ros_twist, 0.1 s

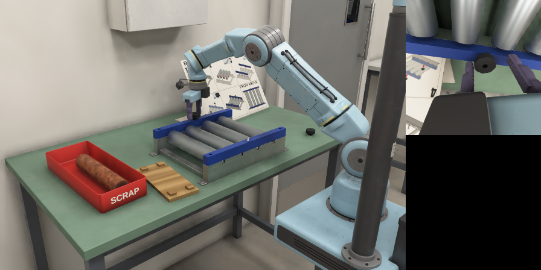R 681 76 114, 0 -1 -100, -37 93 -1, 56. Base. Camera -399 951 589, 71 -59 -38, -64 -77 -1

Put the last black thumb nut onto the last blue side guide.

twist: {linear: {x: -0.017, y: -0.030, z: 0.083}, angular: {x: 0.00, y: 0.00, z: 0.26}}
gripper: {position: 0.056}
cmd_vel: {linear: {x: 0.000, y: 0.000}, angular: {z: 0.00}}
